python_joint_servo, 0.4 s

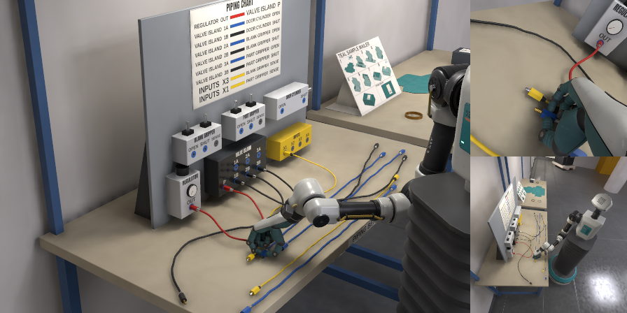R joints -1 6 99 -11 -63 50, 454 -302 -2, 14 17 -97, 75 -66 -1, 1, tips 18 35 106, 19 58 107, 7 43 69, -10 40 61, -21 40 55. Torso joints 414. Base. Camera 909 1140 963, -23 -89 -40, -97 25 -1
arm.servo_j([-0.014, 0.113, 1.724, -0.198, -1.099, 0.874])
arm.gripper.move(0.001)
arm.move_thumb(0.018, 0.035, 0.106)
arm.move_index(0.019, 0.058, 0.107)
arm.move_middle(0.007, 0.043, 0.069)
arm.move_ring(-0.010, 0.040, 0.061)
arm.move_little(-0.021, 0.040, 0.055)
torso.move(0.414)
base.move(0.000, 0.000, 0.000)

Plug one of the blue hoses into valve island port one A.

arm.servo_j([-0.014, 0.103, 1.727, -0.200, -1.098, 0.863])
arm.gripper.move(0.000)
arm.move_thumb(0.019, 0.045, 0.101)
arm.move_index(0.020, 0.048, 0.102)
arm.move_middle(0.007, 0.043, 0.064)
arm.move_ring(-0.010, 0.041, 0.057)
arm.move_little(-0.021, 0.040, 0.051)
base.move(0.000, 0.000, 0.001)
